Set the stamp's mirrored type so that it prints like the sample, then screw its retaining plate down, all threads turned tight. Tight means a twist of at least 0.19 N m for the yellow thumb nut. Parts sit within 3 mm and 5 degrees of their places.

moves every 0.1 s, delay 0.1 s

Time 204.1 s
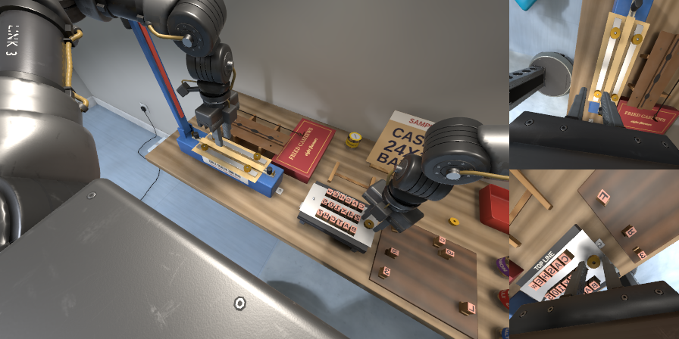C553 R583633306500600500577500436030e622530273 L482604354500600500552500585027e424516352

R500500500500437500500
R500500500500437500500e494489502
R501499500500438500500
R500502500500438500500e496496502
R500506499500438500500e500504501
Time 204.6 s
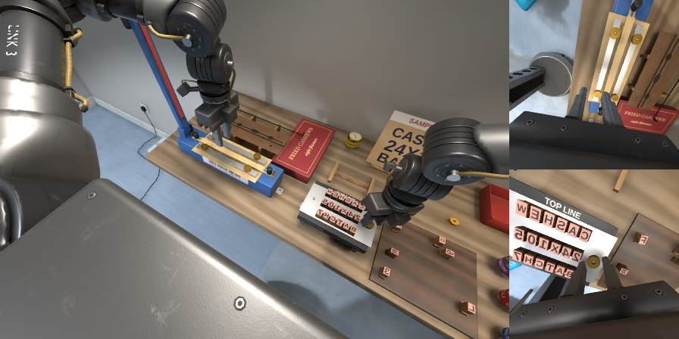C553 R583633306500600500595500531030e619525275 L482604354500600500552500585027e424516353

R500507500500437500500e500506502
R500507500500438500500e503510501
R500506500500437500500e501504501
R500503500500439500471e501503500
R500500500500457500500e503504499
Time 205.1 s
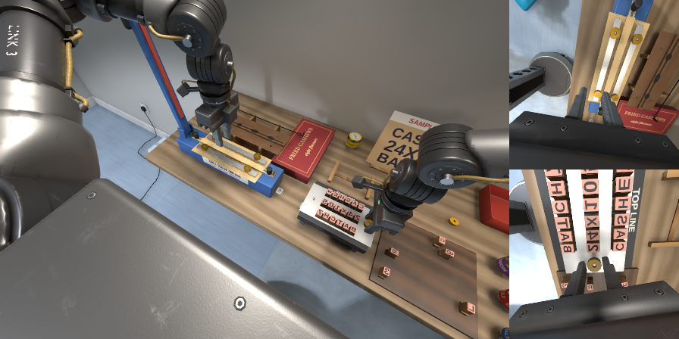C553 R583637306500600500504500600030e619528275 L482604354500600500552500585027e424516353

R500500499500481500500
hold
R500500499500501500500
R500500499500520500500
R500500499500544500500
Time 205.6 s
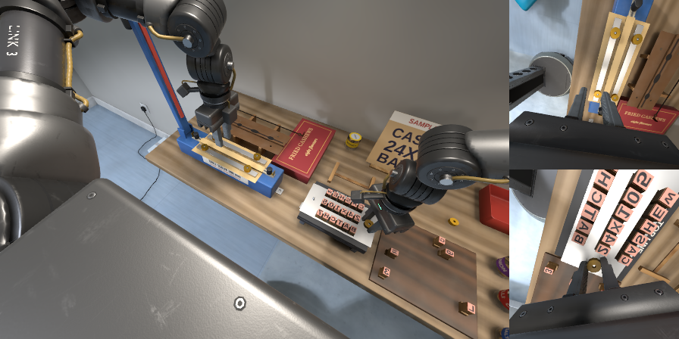C553 R583637306500600500490500599024e620530275 L482604354500600500552500585027e424516353

R500500499500559500500
R500500500500562500500
R500500500500563500500e505510498
R500500500500563500500
R500500500500563500500
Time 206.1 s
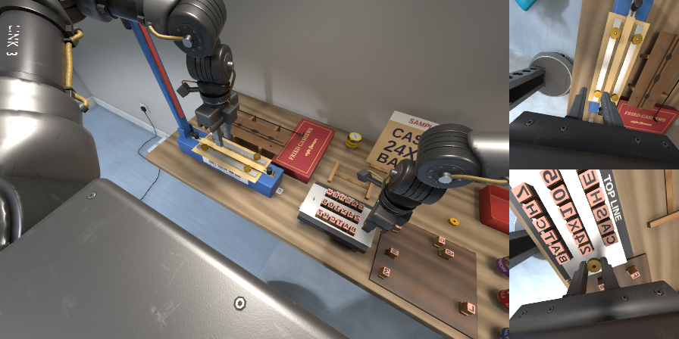C553 R583637306500600500581500559024e623535274 L482604354500600500552500585027e424516353

R500500500500563500500e506510497
R501500500501563500500
R501500500501563500500e503508498
R501500500500563500500
R501500500500563500500
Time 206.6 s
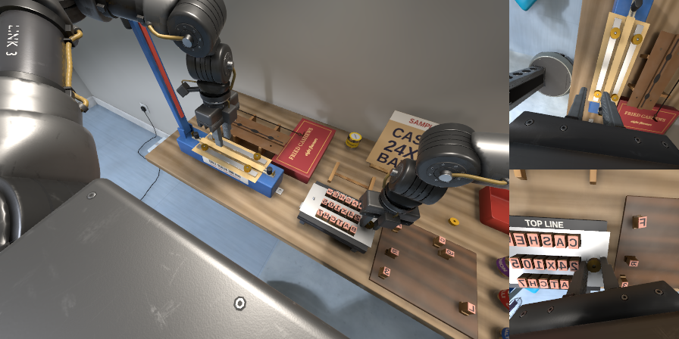C553 R583637306500600500588500453024e625540273 L482604354500600500552500585027e424516353

R501500500500563500500
R501500500500563500500e502502499
R501500499500563500500e500495500
R501500499500563500500
R501500499500563500500
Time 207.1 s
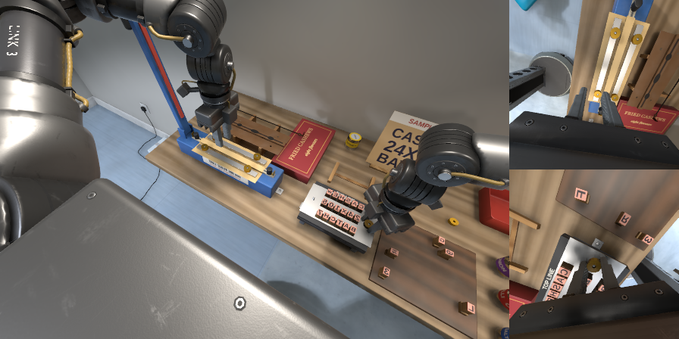C553 R583637306500600500495500400024e626543272 L482604354500600500552500585027e424516353

R501500499500562500500e499499500
R501500499500562500500e498494501
R501500499500561499500
R501500499499543500500
R501500499500519500500
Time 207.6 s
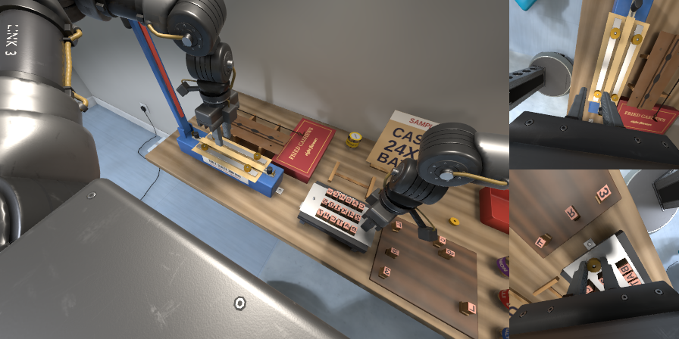C553 R583637306500600500409500458024e627544272 L482604354500600500552500585027e424516352

hold
hold
R500500500500500500500
hold
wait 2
R500500499500500500510
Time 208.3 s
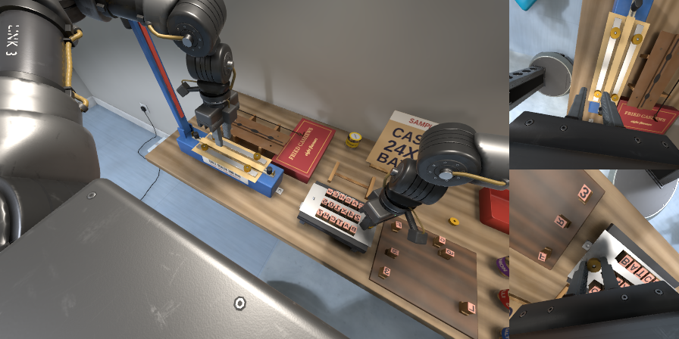C553 R582637306500600500406500466024e627544272 L482604354500600500552500585027e424516353

R500500499500500500506
R500500500500499500500
R500498500500483500500
R500494500500460500500
R500491499500444500500
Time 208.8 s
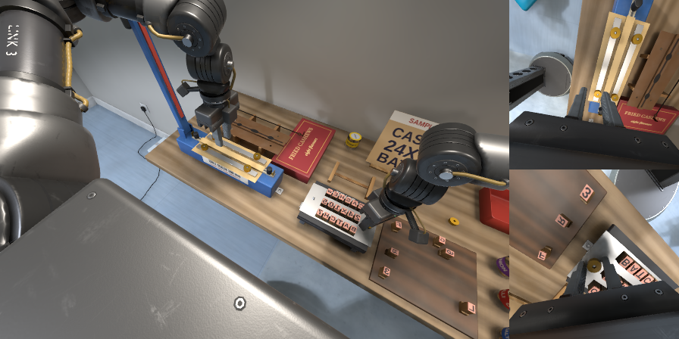C553 R582636306500600500413500451030e626543272 L482604354500600500552500585027e424516353

R500491499500438499500e497482501
R500494499500437499500e495482502
R500497500500438500500
R500499500499438500500
R501500500500437500500
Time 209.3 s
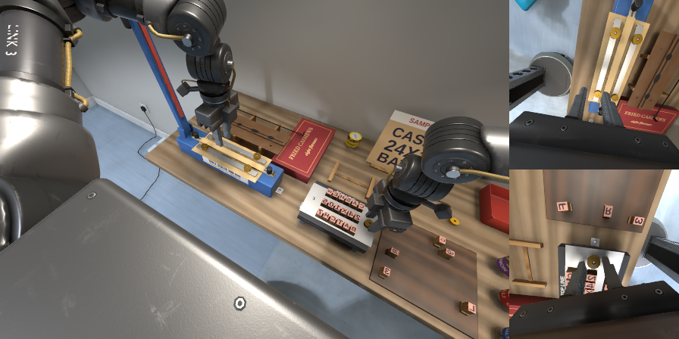C553 R583633306500600500504500400030e625535272 L482603354500600500552500585027e424515352

R500500501500437500500e496489502
R500500500500437500500
R500499500500437500500
R500500500500438500500e494489502
R500500500500438500500
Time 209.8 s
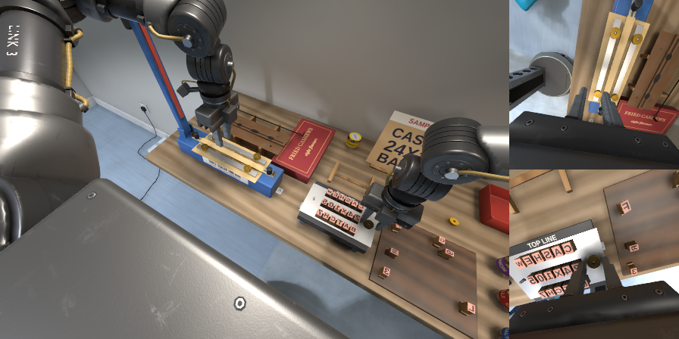C553 R583633306500600500592500461030e622531273 L482604354500600500552500585027e424516353

R500500499500438500500
R500501500500437500500
R500505500500437500500e494493503
R500507500500438500500e493494504
R500508500500438500500e499504502
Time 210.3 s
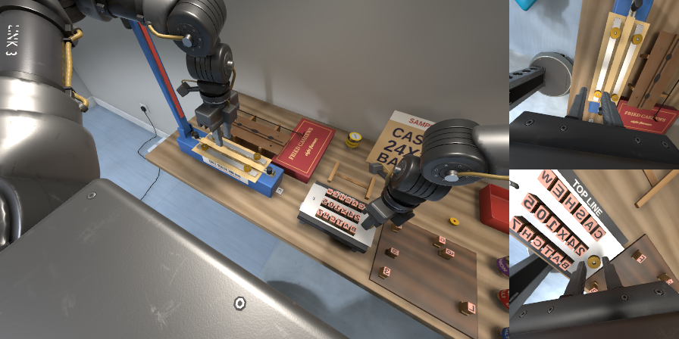C553 R583635306500600500575500566030e619527275 L482604354500600500552500585027e424516353

R500506500500438500500
R501503500500438500470e501504500
R501500500500453500500e503505499
R500500499500477500500
hold
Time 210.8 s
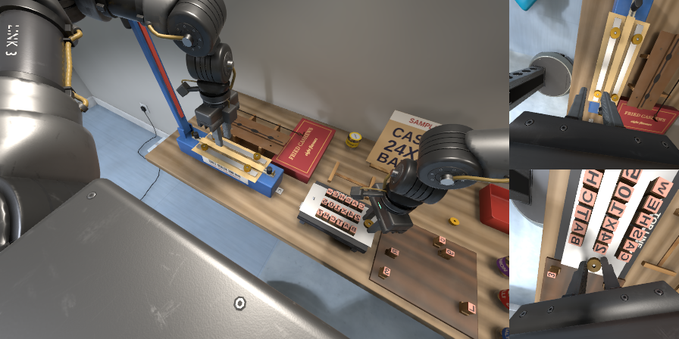C553 R583637306500600500488500599024e620529275 L482604354500600500552500585027e424516352

hold
R500500499500516500500
R500500499500540500500
R500500499500556501500
R500501499500562501500
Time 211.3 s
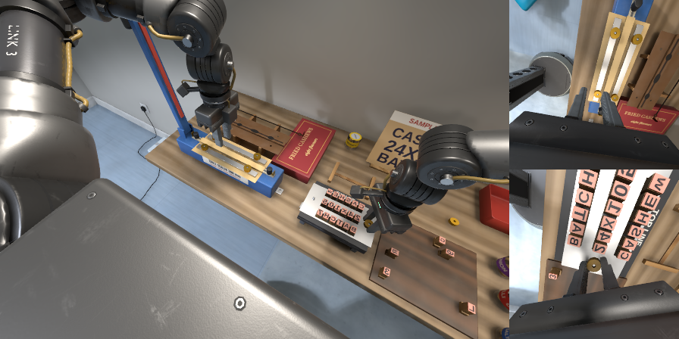C553 R583637306500600500533500594023e622532274 L482604354500600500552500585027e424516352

R500501500500562500500
R500501500500562500500e503509499
R500501500500563500500
R500501500500563500500
R500501500500563500500
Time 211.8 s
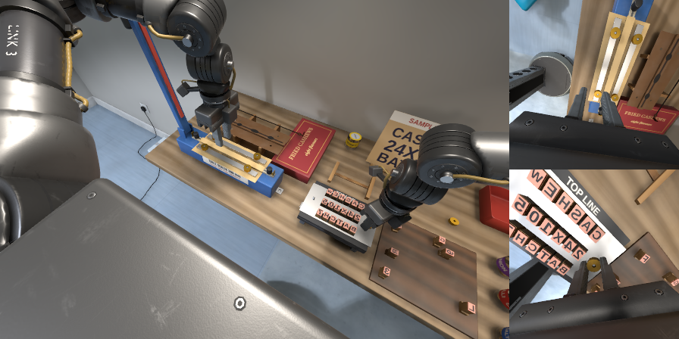C553 R583637306500600500598500522023e625537273 L482604354500600500552500585027e424516353

R501501500500562500500e504509498
R501501500500562500500
R501501500500563500500
R501501500500562500500
R501501500500562500500e502507499
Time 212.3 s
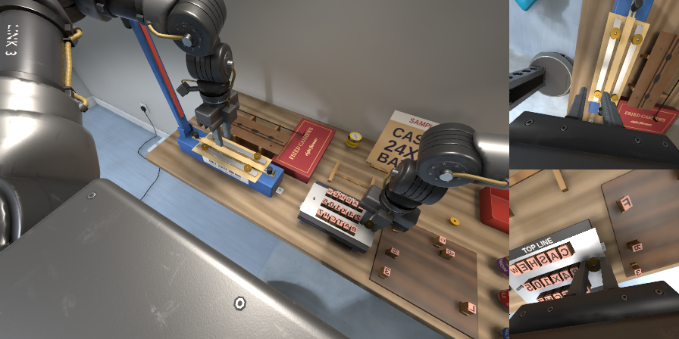C553 R582637306500600500562500422023e626543272 L482604354500600500552500585027e424515352

R501501500500563500500e499496501
R502501500500563500500
R502501499500563500500e501502499
R502501499500563500500e501498499
R502501499500563500500
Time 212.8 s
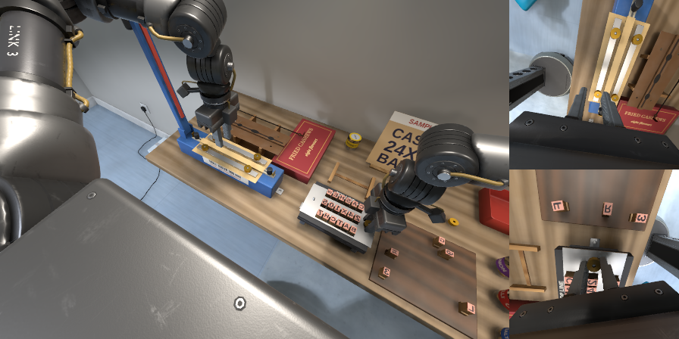C553 R582637306500600500447500415023e626542272 L482604354500600500552500585027e424516352

R501501499500563500500e502503499
R501501499500548500500
R501501498500523500500
hold
hold
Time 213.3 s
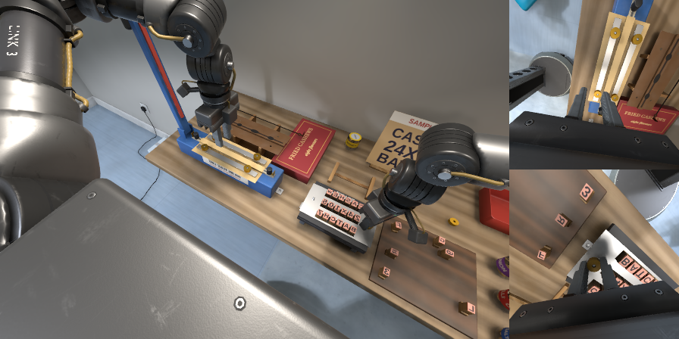C553 R582637306500600500406500465023e626544272 L482604354500600500552500585027e424516352

hold
R500500499500500500500
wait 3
R500500500500500500500
hold
hold
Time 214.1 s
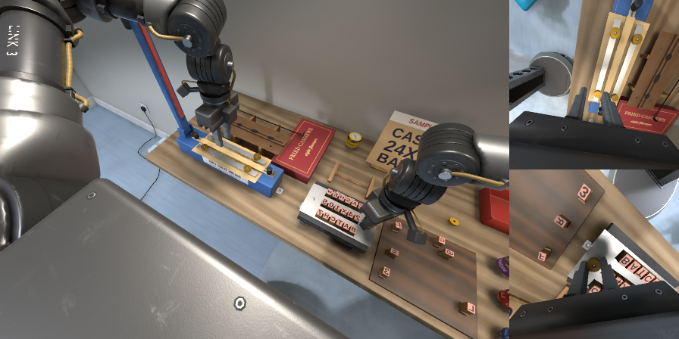C553 R582637306500600500406500466023e626544272 L482604354500600500552500585027e424516353

hold
R500500499500500500510
R500500499500500500507
hold
hold
R500499500500499500500
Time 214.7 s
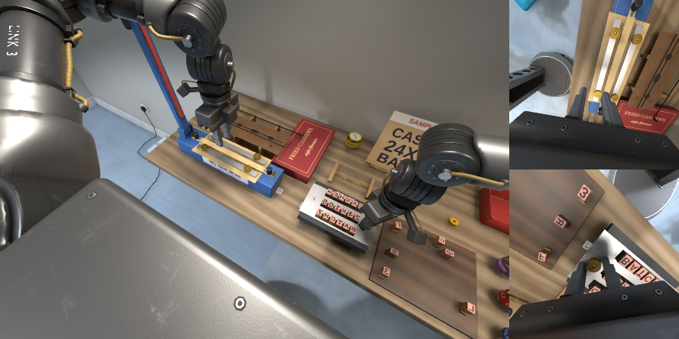C553 R582637306500600500406500466030e626544272 L482604354500600500552500585027e424516353

R500497500500482500500
R501495500500460500500
R501493499500446500500
R500492499500443500500e497483501
R500493499500442500500
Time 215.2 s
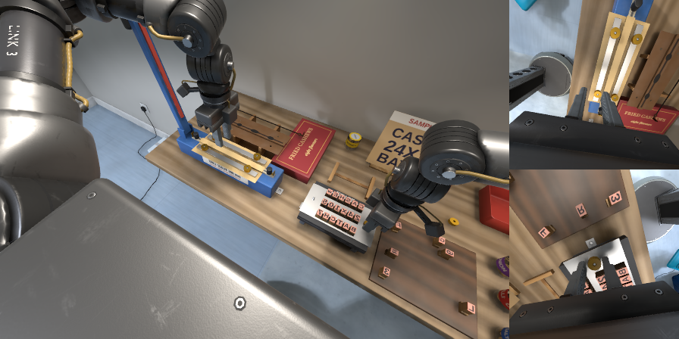C553 R583635306500600500448500414030e626540272 L482604354500600500552500585027e424516353

R500496500500443499500
R500499500500442500500
R500500500500442500500e497490501
R500500500500442500500
R500499500500442500500
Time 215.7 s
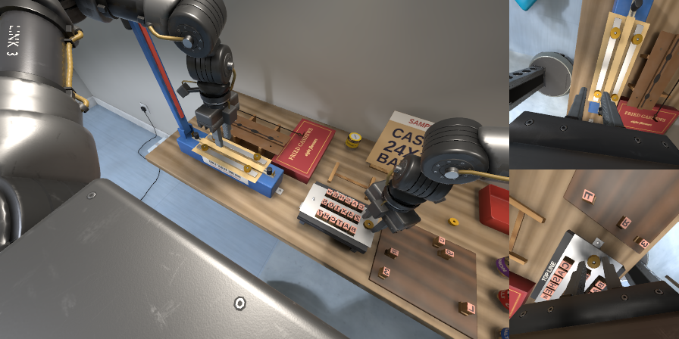C553 R582634306500600500557500418030e624534273 L482604354500600500552500585027e424516353

R500499500500443500500e496489501
R500500500500443500500
R500500500500442500500
R500501500500442500500
R501503500500442500500e495491502
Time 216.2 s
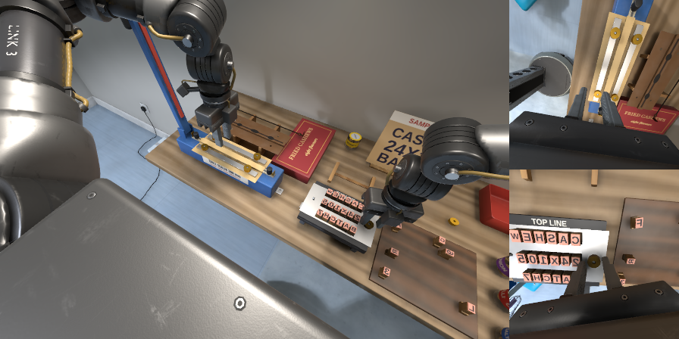C553 R583634306500600500600500496030e622530274 L482604354500600500552500585027e424516353

R500506500500442500500
R500508500500442500500
R500508500500443500500
R500505500500442500500e500503501
R500502500500443501471
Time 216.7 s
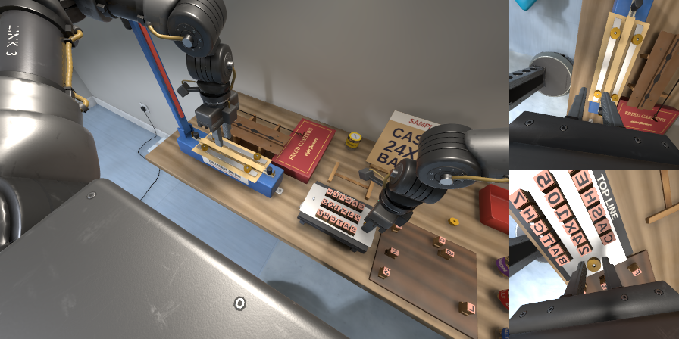C553 R583637306500600500545500589030e619528275 L482604354500600500552500585027e424516352

R500500499500459501500
R500500499500481500500
hold
hold
R500500500500516500500
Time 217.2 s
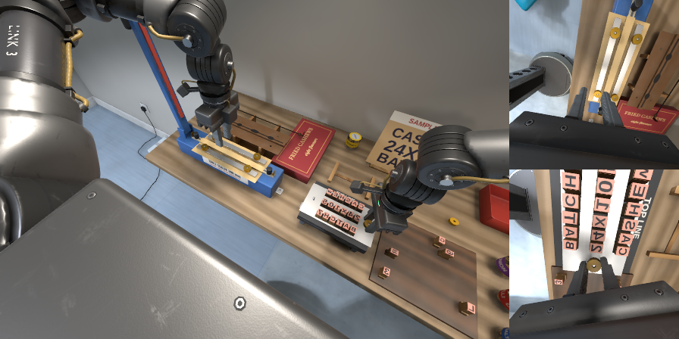C553 R583637306500600500522500598024e619528275 L482604354500600500552500585027e424516353

R500500500500538500500
R500500500500553500500
R500500500500557500500
R500500500500557500500e505508498
R500500500500556500500
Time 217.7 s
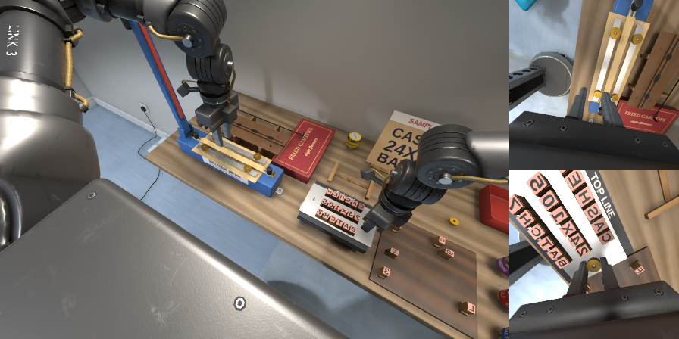C553 R583637306500600500587500549024e622533274 L482604354500600500552500585027e424516353

R500500500500556500500
R500500500500557500500
R500500500500557500500e504509498
R501500500500557500500
R501500500500557500500
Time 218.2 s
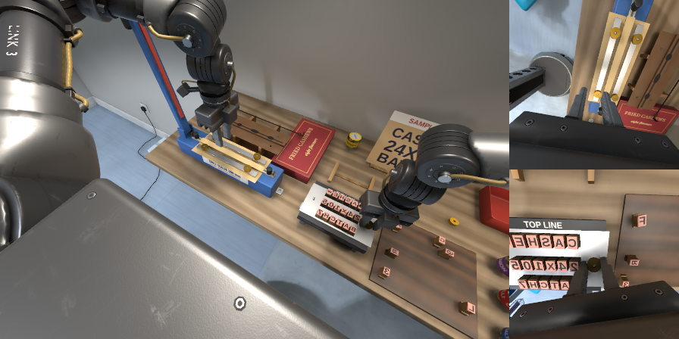C553 R582637306500600500588500452024e624537273 L482604354500600500552500585027e424516353

R501500500500557500500e502508499
R501500500500557500500
R501501500500556500500
R501500500500541500500
R501500500500519499500
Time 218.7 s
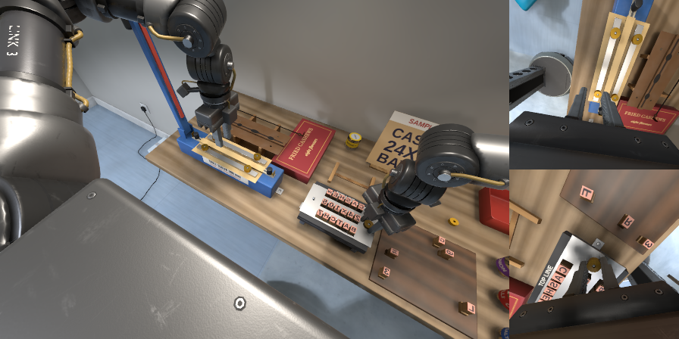C553 R582637306500600500511500401024e626542272 L482604354500600500552500585027e424516353

hold
hold
R501500499500523500500
R501500499500543500500e503505498
R501500499500534500500
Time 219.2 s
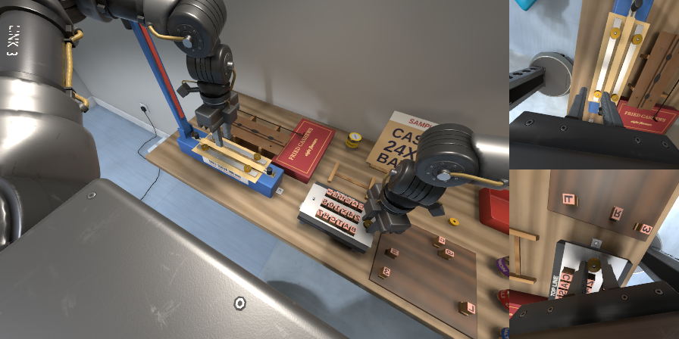C553 R583637306500600500479500402024e626544272 L482604354500600500552500585027e424516352

R501500499500513500500
hold
hold
R499500500500523500500e499496501
R500500500500542500500e497493502
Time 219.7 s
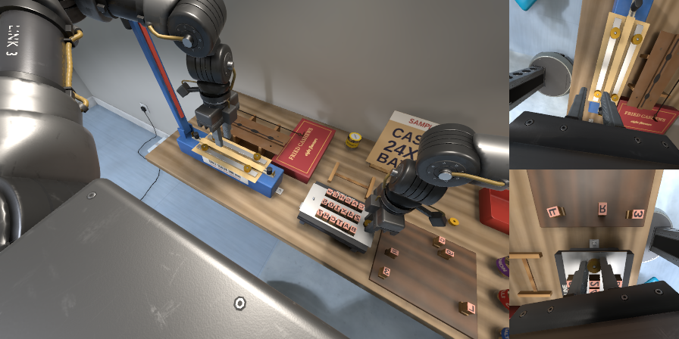C553 R583637306500600500458500409023e626543272 L482604354500600500552500585027e424516353

R500500500500534500500
R500500500500514500500
hold
hold
R500500500500510500500
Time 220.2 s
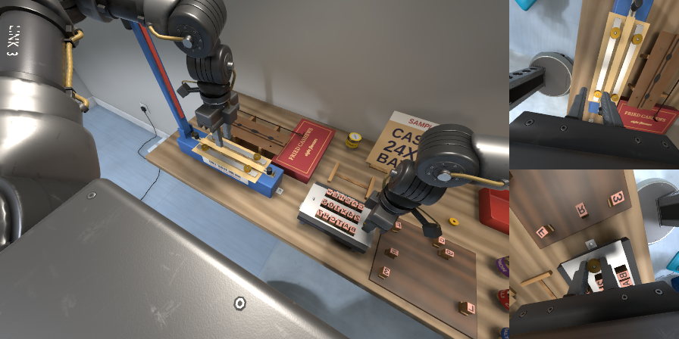C553 R583638306500600500432500426023e626543272 L482604354500600500552500585027e424516353

R500500500500518500500
R500500500500515500500
hold
hold
hold
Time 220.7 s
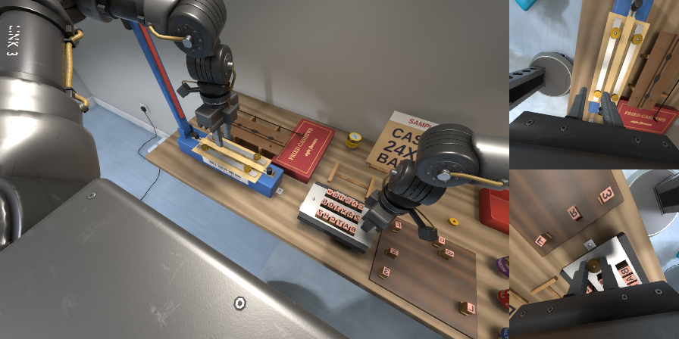C553 R583638306500600500422500438023e626544272 L482604354500600500552500585027e424516353

R500500500500501500510
R500500500500501500504
hold
hold
hold
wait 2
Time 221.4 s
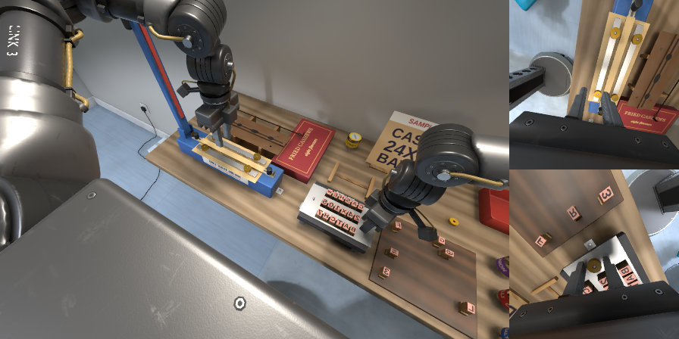C553 R583638306500600500421500438033e626544272 L482604354500600500552500585027e424516353

hold
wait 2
R500496500
R500487500e500486499
R506480500500497500509e501476496
R515476501500491500500
